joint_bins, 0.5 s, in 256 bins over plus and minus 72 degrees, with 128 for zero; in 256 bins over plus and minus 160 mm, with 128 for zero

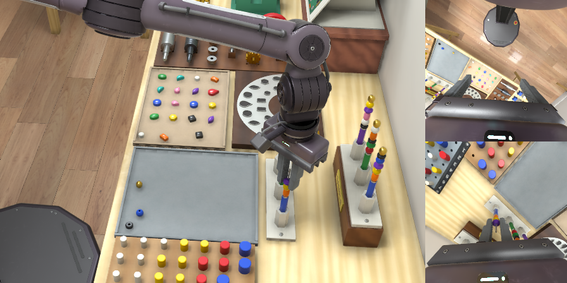R joints 89 48 -120 32 -72 25 59, 536 -577 132, 0 0 -100, -34 94 0, 16. L joints 155 7 -109 116 -46 53 -150, 304 -52 413, 0 0 -100, 0 100 0, 110. Torso joints 855. Base. Camera 85 -1170 922, 32 65 -69, 90 -43 2

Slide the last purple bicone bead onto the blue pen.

128 127 128 127 128 129 128 72 128 128 128 128 128 128 128 255 128 128 128 128
